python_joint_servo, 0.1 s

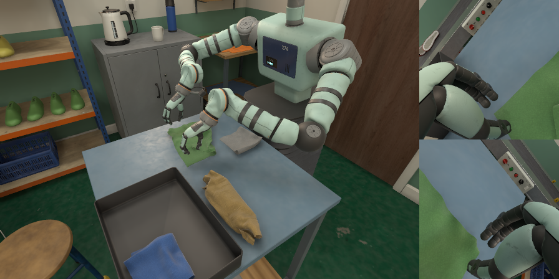R joints 65 46 -58 108 62 -94 97, 553 -107 52, 4 0 -100, 100 7 4, 28, tips 13 19 104, 18 60 105, 3 60 105. L joints 58 36 -45 101 57 -98 86, 578 92 51, 5 -1 -100, -100 8 -5, 28, tips 13 -19 104, 18 -60 106, 3 -60 105. Torso joints 200. Base. Camera 858 672 576, -41 -68 -60, -85 52 -1
right.servo_j([1.140, 0.810, -1.013, 1.889, 1.086, -1.641, 1.687])
right.gripper.move(0.028)
right.move_thumb(0.013, 0.019, 0.104)
right.move_index(0.018, 0.060, 0.105)
right.move_middle(0.003, 0.060, 0.105)
left.servo_j([1.019, 0.626, -0.790, 1.766, 1.000, -1.717, 1.507])
left.gripper.move(0.028)
left.move_thumb(0.013, -0.019, 0.104)
left.move_index(0.018, -0.060, 0.106)
left.move_middle(0.003, -0.060, 0.105)
torso.move(0.200)
base.move(0.000, 0.000, 0.000)

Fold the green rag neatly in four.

right.servo_j([1.151, 0.785, -1.012, 1.805, 1.100, -1.596, 1.625])
right.move_middle(0.003, 0.060, 0.106)
left.servo_j([1.043, 0.609, -0.791, 1.693, 1.029, -1.701, 1.465])
left.move_thumb(0.013, -0.019, 0.105)
left.move_index(0.018, -0.060, 0.105)
